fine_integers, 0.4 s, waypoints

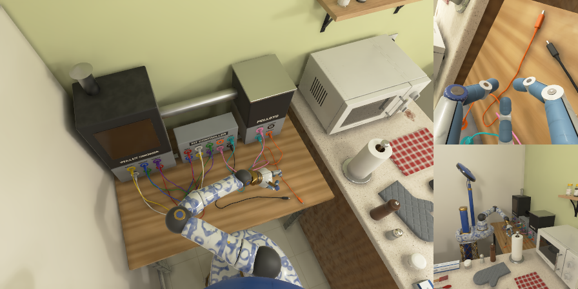R 405 -244 103, 3 -76 -65, -3 65 -76, 24, tips 0 -20 146, 18 10 147, -18 10 146. Base. Camera 9 180 1335, 47 -15 -87, -32 -95 -1
40524,-24391,10273,-614,28337,-13095,2442,0,-2000,14650,1751,1036,14679,-1778,980,14611,0,0,0

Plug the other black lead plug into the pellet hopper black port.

34483,-20997,6631,5644,29547,-13709,2474,0,-2009,14650,1745,1027,14683,-1824,987,14616,-3,1,0
